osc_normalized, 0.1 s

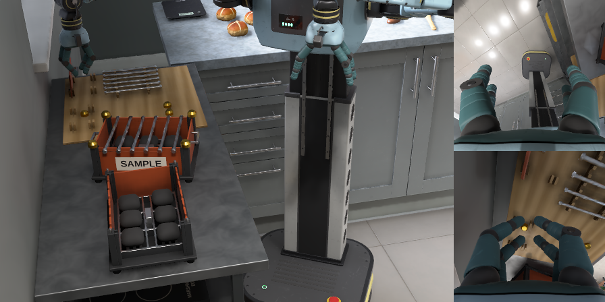R 200 -685 136, 1 -1 -100, -74 67 -2, 13, tips 19 -15 131, 19 15 131, -19 15 131, -19 -15 131. L 397 108 296, 0 0 -100, 0 -100 0, 112, tips 19 66 131, 19 -66 131, -19 -66 131, -19 66 131. Base. Camera 1821 395 960, -80 -30 -51, -33 94 -4

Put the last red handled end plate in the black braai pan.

[-0.098, -0.098, -0.014, -0.004, 0.000, -0.077, 0.75, 0.000, 0.000, 0.000, 0.000, 0.000, 0.000, 0.000, 0.000, 0.000, 0.000, 0.000, 0.000, 0.000, 0.000, 0.000, 0.000, 0.000, 0.000, -1.00, 0.000, 0.000, 0.000, 0.000, 0.000, 0.000, 0.000, 0.000, 0.000, 0.000, 0.000, 0.000, 0.000, 0.000, 0.000]
